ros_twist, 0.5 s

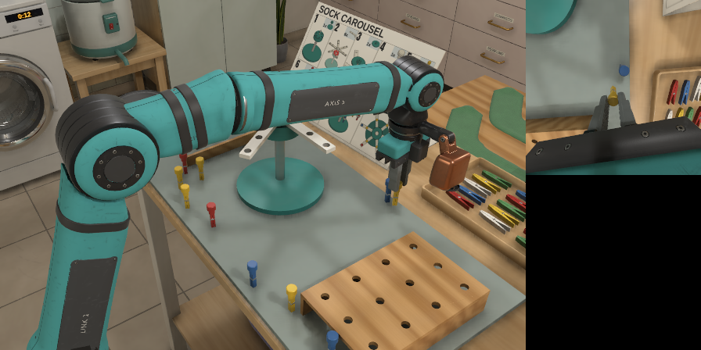R 786 157 105, 0 0 -100, 90 44 0, 17. Camera 297 -625 807, 20 77 -61, 96 -27 -3

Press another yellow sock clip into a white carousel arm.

twist: {linear: {x: -0.098, y: 0.127, z: 0.215}, angular: {x: -0.03, y: -0.01, z: 0.01}}
gripper: {position: 0.000}
